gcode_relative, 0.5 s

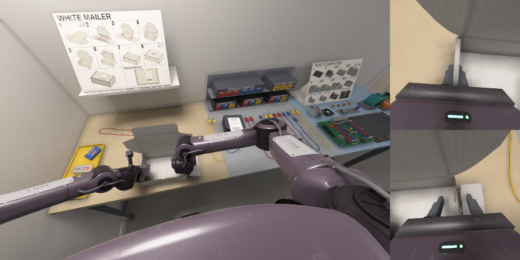R 446 -28 41, 53 -4 -85, -8 -100 0, 56. L 454 189 22, 55 -4 -83, -8 -100 0, 9. Base. Camera 127 -16 688, 61 -14 -78, -22 -98 0

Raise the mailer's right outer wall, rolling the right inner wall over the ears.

T1 G91 G1 X-14.0 Y-6.4 Z31.0 A11.9 B4.1 C6.3 S50.5
T2 G91 G1 X-0.1 Y-0.3 Z0.1 A0.0 B0.0 C0.0 S8.3
M100 (base) 0.1 0.1 0.0
